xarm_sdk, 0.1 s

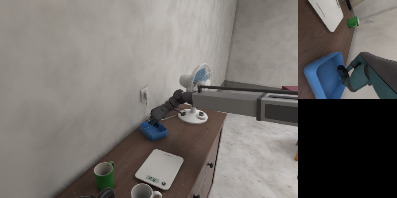R 734 540 84, 50 27 -82, -47 88 0, 0, tips 16 34 122, 17 61 122, 7 33 70, -8 28 64, -17 31 57. Camera -222 799 689, 89 -21 -41, -24 -97 -1
arm.set_servo_cartesian([734.3, 539.7, 84.5, 179.9, 35.0, -151.9])
arm.set_gripper_position(0)
arm.move_thumb(15.5, 33.8, 121.6)
arm.move_index(16.8, 61.1, 122.2)
arm.move_middle(6.9, 32.6, 69.8)
arm.move_ring(-7.6, 28.2, 64.3)
arm.move_little(-16.8, 30.7, 57.0)

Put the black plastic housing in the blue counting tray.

arm.set_servo_cartesian([744.7, 546.3, 82.8, 180.0, 34.9, -149.9])
arm.move_thumb(17.3, 51.7, 114.4)
arm.move_index(18.5, 46.3, 118.5)
arm.move_middle(6.9, 32.7, 69.8)
arm.move_ring(-7.8, 28.3, 62.5)
arm.move_little(-16.3, 30.6, 58.2)
